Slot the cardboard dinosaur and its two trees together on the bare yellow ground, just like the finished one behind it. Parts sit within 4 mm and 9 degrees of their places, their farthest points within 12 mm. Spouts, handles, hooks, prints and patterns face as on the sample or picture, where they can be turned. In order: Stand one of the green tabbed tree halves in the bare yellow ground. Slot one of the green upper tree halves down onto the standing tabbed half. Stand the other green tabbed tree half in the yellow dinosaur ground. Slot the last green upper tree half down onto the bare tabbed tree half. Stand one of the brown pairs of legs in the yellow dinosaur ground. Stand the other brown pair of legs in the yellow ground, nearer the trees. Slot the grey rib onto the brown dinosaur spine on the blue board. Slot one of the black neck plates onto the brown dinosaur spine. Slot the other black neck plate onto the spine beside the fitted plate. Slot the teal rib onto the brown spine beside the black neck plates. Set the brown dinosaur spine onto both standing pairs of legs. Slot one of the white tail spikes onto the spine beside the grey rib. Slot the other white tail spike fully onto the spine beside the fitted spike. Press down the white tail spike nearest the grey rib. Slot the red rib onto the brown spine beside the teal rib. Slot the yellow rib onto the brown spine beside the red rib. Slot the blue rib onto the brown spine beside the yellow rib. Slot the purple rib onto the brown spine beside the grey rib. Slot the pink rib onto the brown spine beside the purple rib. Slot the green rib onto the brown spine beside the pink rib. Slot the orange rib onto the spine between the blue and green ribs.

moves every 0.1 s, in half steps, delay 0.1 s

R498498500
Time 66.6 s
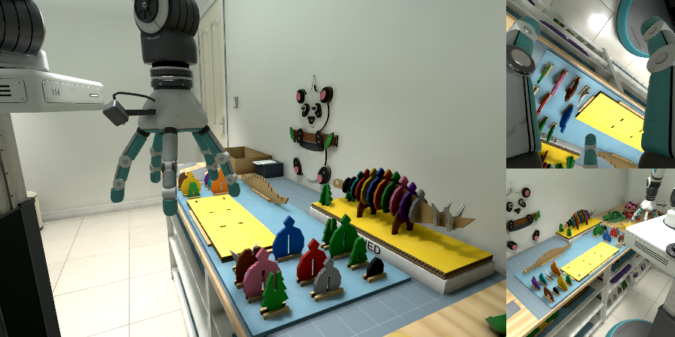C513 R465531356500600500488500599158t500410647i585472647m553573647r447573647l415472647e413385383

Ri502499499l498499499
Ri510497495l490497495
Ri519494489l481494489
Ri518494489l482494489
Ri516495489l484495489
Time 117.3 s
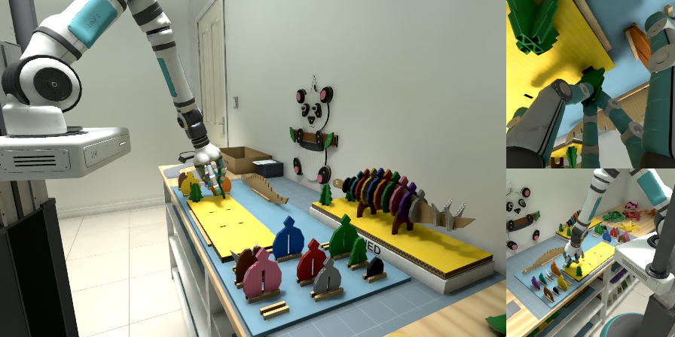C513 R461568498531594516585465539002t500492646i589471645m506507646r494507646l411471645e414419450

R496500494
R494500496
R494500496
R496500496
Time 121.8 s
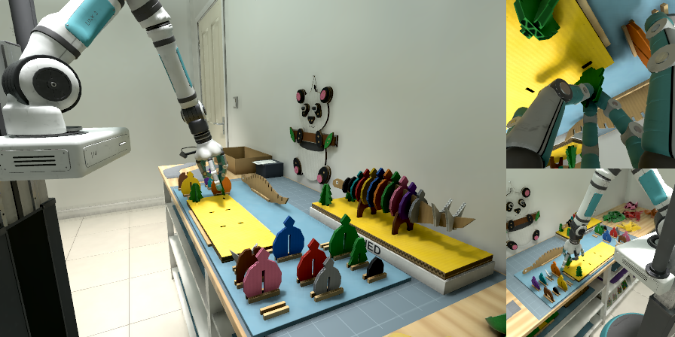C513 R462565498528595514586468541002t500492645i589471645m505508646r494507646l411471645e414417447

R500498496
hold
R500500496502500496500
R498504498504498494500
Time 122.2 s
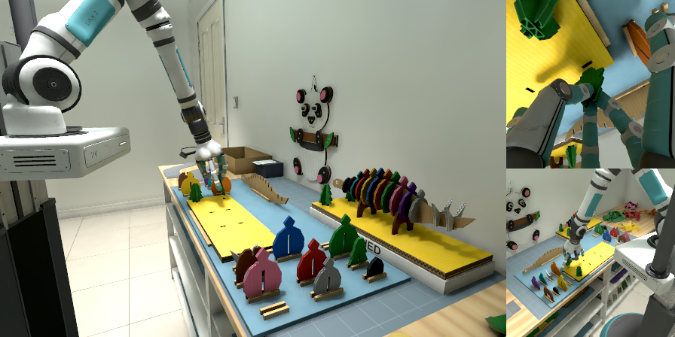C513 R462565497528595515586468540002t500492645i589471645m505508646r494507646l411471645e414417447

hold
hold
hold
hold
R498504498500500498500
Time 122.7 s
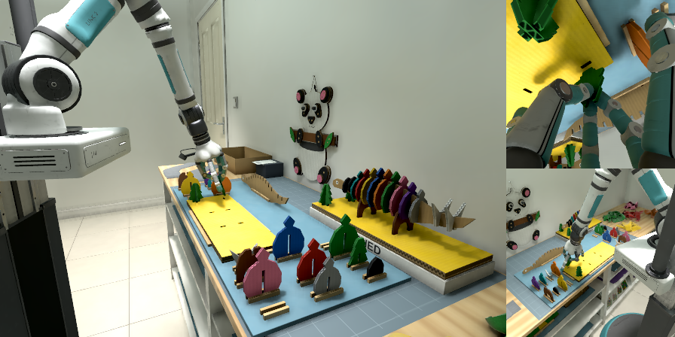C513 R462566497531594516585465541002t500492645i589471645m505508646r494507646l411471645e413418448

R496508498
R496510498500500498500
R496510498502498498500
R496510496502498498500
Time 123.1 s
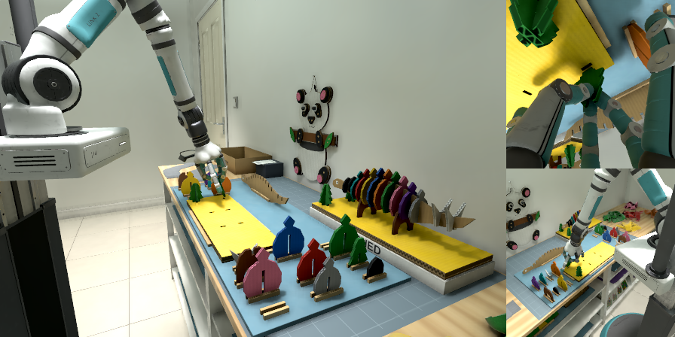C513 R462568497532593516584464541002t500492645i589471645m505508646r494507646l411471645e414419449

R496508496
R496508498500500496500
R496510498502500496500
R494512498
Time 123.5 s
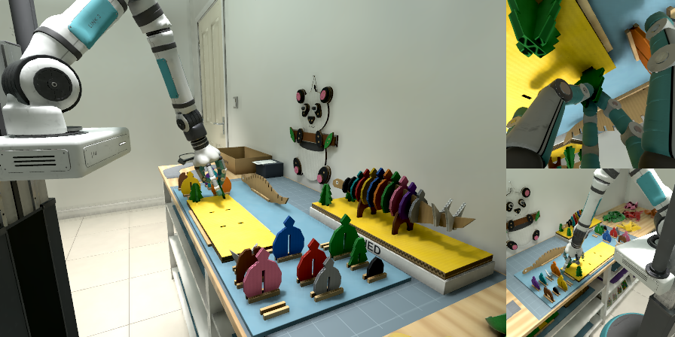C513 R461570497533593517583462541001t500492645i589471645m505508646r494507646l411471645e414420450

hold
R500500498
hold
hold
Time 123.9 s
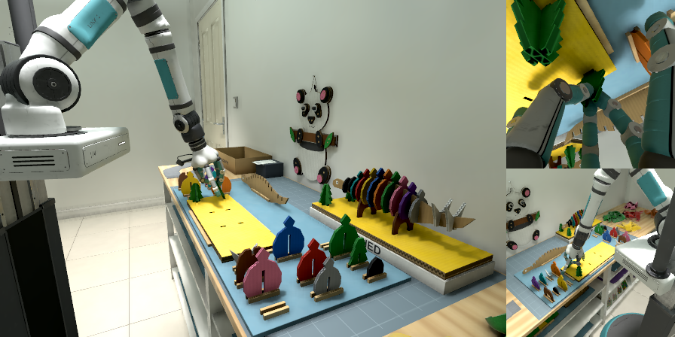C513 R460570497534592518583461541001t500492645i589471645m505507646r494507646l411471645e414420451

hold
hold
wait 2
R500498498
R500496498
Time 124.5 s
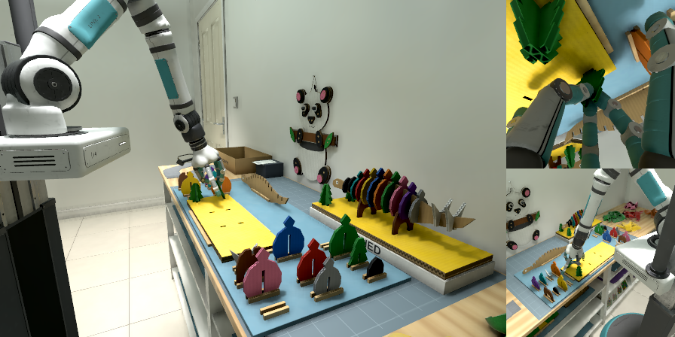C513 R461570497534592518583462541001t500492645i589471645m505507646r494507646l411471645e414420451

R500494500
R500492498
R500490498
R500488498
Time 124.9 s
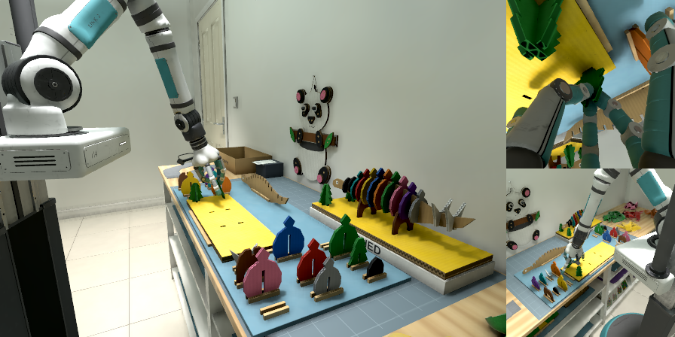C513 R461569497534592518583462541001t500492645i589471645m505507646r494507646l411471645e414419450

R502488500
R504488500
R504490500
R502490500
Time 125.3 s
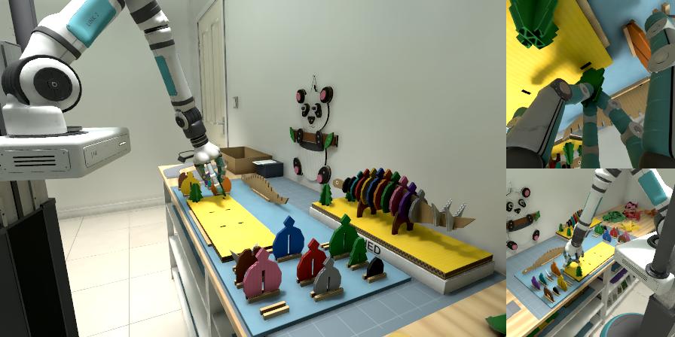C513 R462567498534592518583462541001t500492645i589471645m505507646r494507646l411471645e413418449

hold
R500496498
hold
hold
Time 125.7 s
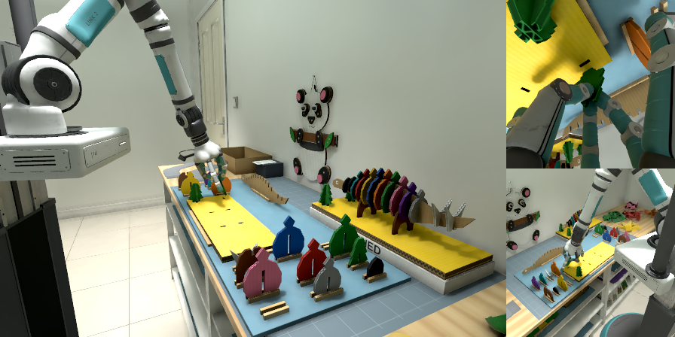C513 R462566498534592518583462541001t500492645i589471645m505507646r494507646l411471645e413418448

R498504498500498500500
R496508498498498502500
R496510498
R496510496
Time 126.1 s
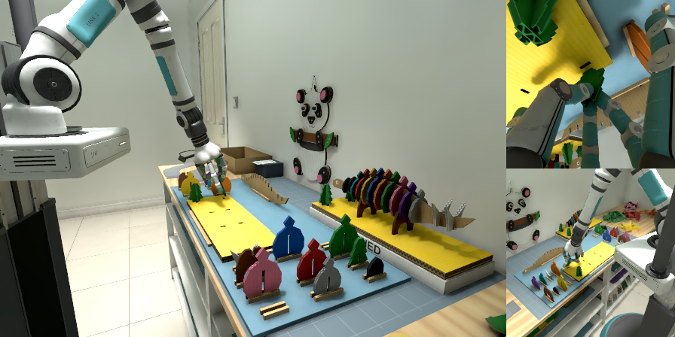C513 R462567498533593517583463542001t500492645i589471645m505507646r494507646l411471645e413418449

R496508496
R496506496
hold
hold
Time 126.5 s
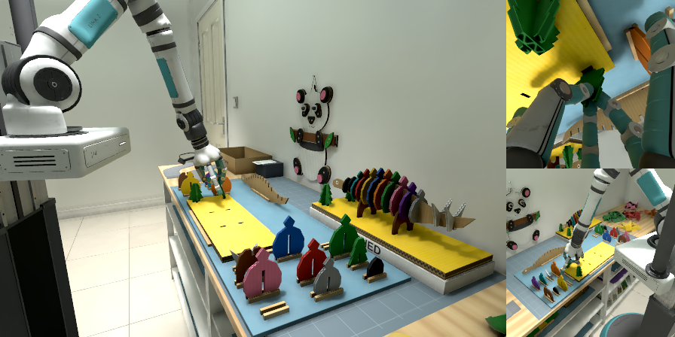C513 R462569498533593517583463542001t500492645i589471645m505507646r494507646l411471645e414419450

hold
R498500498
R496502496
R494502496
R494502496
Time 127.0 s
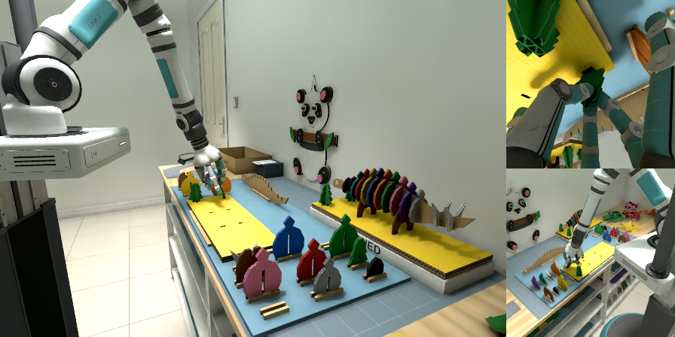C513 R461569498533593517583463542001t500492645i589471645m505507646r494507646l411471645e414420450

R496502496
R496500496
R494502496
R494502496
